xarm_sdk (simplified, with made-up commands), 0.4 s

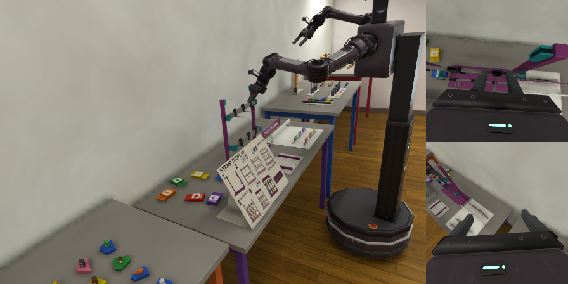R 628 -222 582, 51 54 -66, 75 -66 4, 110. L 607 435 339, 57 7 -82, 13 -99 0, 42. Base. Camera -366 1824 800, 64 -66 -39, -75 -65 -11
right.set_servo_cartesian([628.3, -222.3, 581.7, 176.8, -48.3, 51.0])
right.set_gripper_position(850)
left.set_servo_cartesian([607.1, 435.0, 339.3, 179.7, -35.0, 7.6])
left.set_gripper_position(321)
base.move(0.0, 0.0, 0.0)

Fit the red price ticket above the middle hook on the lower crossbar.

right.set_servo_cartesian([628.8, -222.2, 581.5, 176.8, -48.3, 51.0])
left.set_servo_cartesian([593.7, 432.1, 354.6, 179.8, -35.1, 6.8])
left.set_gripper_position(498)
base.move(0.1, 0.0, 0.0)
